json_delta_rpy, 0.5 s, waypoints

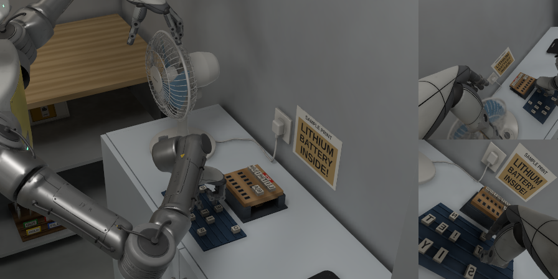R 577 -48 851, 1 0 -100, 95 31 1, 14, tips 15 29 135, 16 72 136, 7 47 80, -11 43 71. L 465 144 1248, 0 0 -100, -100 0 0, 104, tips 9 10 133, 25 -112 135, 6 -113 135, -11 -113 131. Base. Camera 355 -1420 1990, 13 82 -56, 99 -16 1

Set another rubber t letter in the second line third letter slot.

{"right": {"position": {"x": -5.4, "y": -0.8, "z": -9.9}, "rotation": {"roll": 0.0, "pitch": 0.1, "yaw": 0.5}, "thumb": {"thumb_x": 0.0, "thumb_y": 0.1, "thumb_z": 0.0}, "index": {"index_x": -0.2, "index_y": 0.1, "index_z": 0.0}, "middle": {"middle_x": 0.0, "middle_y": 0.0, "middle_z": 0.1}, "ring": {"ring_x": 0.0, "ring_y": 0.2, "ring_z": -0.4}}, "left": {"position": {"x": -0.2, "y": 0.1, "z": -0.1}, "rotation": {"roll": 0.1, "pitch": 0.0, "yaw": 0.0}}, "base": {"forward": 0.1, "left": 0.0, "turn_left": 0.0}}
